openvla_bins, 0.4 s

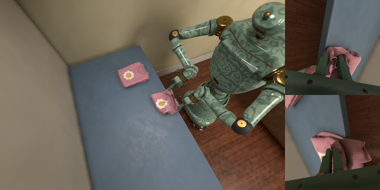R 210 -45 1041, -64 57 51, 66 8 74, 5. L 271 102 1000, -64 58 51, -67 -7 -74, 22. Base. Camera 971, -2 -46 -89

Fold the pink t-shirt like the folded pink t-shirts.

128 128 128 128 128 128 16 149 112 119 128 128 128 50 128 128 128
